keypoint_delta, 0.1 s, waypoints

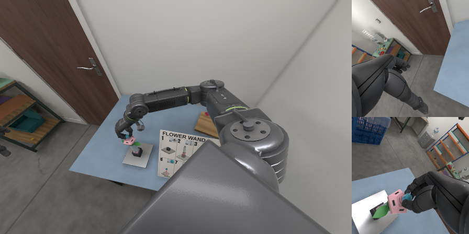R -233 502 283, 0 100 0, -97 0 -25, 9, tips 14 29 105, 20 52 105, 6 49 105, -9 36 47, -18 35 43. L -505 317 159, 0 100 0, 70 0 -71, 81, tips 13 10 103, 18 -89 104, 3 -90 105, -11 -90 102, -24 -88 86. Base. Head -44 51. Camera 742, 0 78 62, 100 0 0

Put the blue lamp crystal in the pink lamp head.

R500502499491500497509500502t501507498i499494498m500497499r500500500l500500500 L501500500499500501499500501 B500500500 E501500
